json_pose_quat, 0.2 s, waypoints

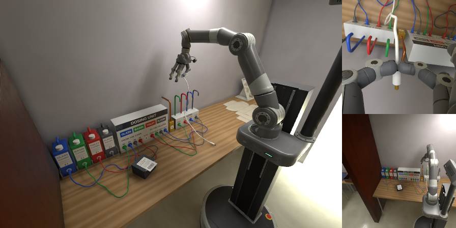R 113 -633 522, 8 -8 -99, 99 14 7, 0, tips 0 -15 158, 30 93 177, 0 8 161, -30 93 177. Base. Camera 875 264 841, -51 -71 -48, -81 59 -1
{"arm": {"position": [0.113, -0.633, 0.522], "rotation": [0.055, 0.656, 0.753, -0.003], "gripper": 0.000, "thumb": [0.000, -0.015, 0.158], "index": [0.030, 0.093, 0.177], "middle": [0.000, 0.008, 0.161], "ring": [-0.030, 0.093, 0.177]}, "base": [0.000, 0.000, 0.000]}

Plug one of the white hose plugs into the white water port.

{"arm": {"position": [0.112, -0.633, 0.523], "rotation": [0.056, 0.656, 0.753, -0.002], "thumb": [0.000, -0.006, 0.153], "index": [0.030, 0.094, 0.176], "middle": [0.000, -0.006, 0.151], "ring": [-0.030, 0.093, 0.176]}, "base": [-0.001, 0.000, 0.000]}
